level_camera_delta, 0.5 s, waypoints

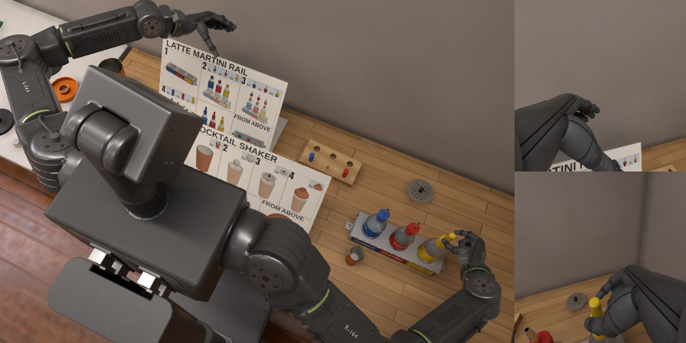R 497 1026 290, -36 69 62, 87 1 50, 17, tips 12 18 105, 13 60 105, 5 37 62, -8 34 53, -18 33 48. L -89 833 767, 70 64 -31, -41 0 -91, 81, tips 13 10 103, 18 -89 104, 3 -90 105, -11 -90 102, -23 -88 86. Base. Camera 1243, 0 91 42, 100 0 0

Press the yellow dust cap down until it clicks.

R500472496500500500499t500500500i500500500m500500500r500500502l500500501 L500500500500500500500t500500500l499500500 B500500500
